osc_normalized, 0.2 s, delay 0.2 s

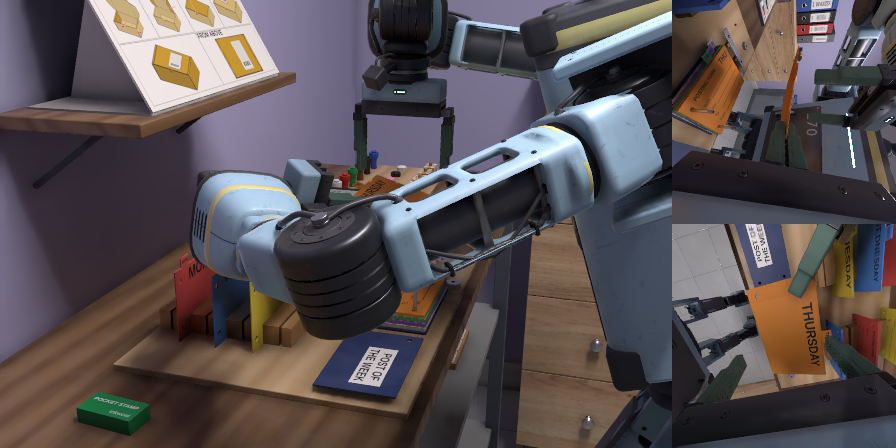R 336 10 1090, 0 0 -100, 100 0 0, 110. L 375 85 1045, -62 -76 -18, -29 0 96, 1. Base. Camera 73 1080 1357, 31 -90 -31, -95 -32 0

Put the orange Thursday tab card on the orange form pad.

[0.000, 0.000, 0.000, 0.000, 0.000, 0.000, -1.00, -0.022, -0.130, 0.008, 0.006, 0.170, -0.004, 1.00, 0.000, 0.000, 0.000]
